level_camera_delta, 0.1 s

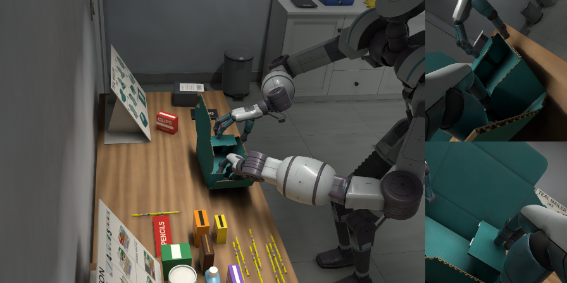R 141 1070 1611, -39 92 -8, -90 -40 -17, 86, tips 21 5 155, 29 109 155, 6 113 153. L 114 1115 1384, -41 90 13, 16 21 -96, 0, tips 18 -52 151, 28 -68 156, 6 -69 154. Base. Camera 1147, 4 56 83, 100 -7 0

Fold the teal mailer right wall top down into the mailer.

R496512500501499494460t501526499i500480499m500488500 L500510501500501498501t509473488i501525489m500511495 B500500500
